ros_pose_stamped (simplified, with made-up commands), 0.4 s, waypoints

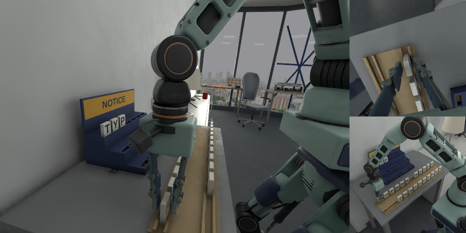R 451 281 50, -1 1 -100, 100 -2 -1, 28. Base. Camera 392 544 312, 18 -94 -28, -98 -21 6
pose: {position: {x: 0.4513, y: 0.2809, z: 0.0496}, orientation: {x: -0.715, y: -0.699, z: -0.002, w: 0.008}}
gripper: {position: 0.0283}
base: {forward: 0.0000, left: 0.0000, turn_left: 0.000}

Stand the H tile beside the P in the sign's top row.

pose: {position: {x: 0.4512, y: 0.2807, z: 0.0496}, orientation: {x: -0.715, y: -0.699, z: -0.002, w: 0.008}}
gripper: {position: 0.0000}
base: {forward: -0.0001, left: 0.0000, turn_left: 0.000}
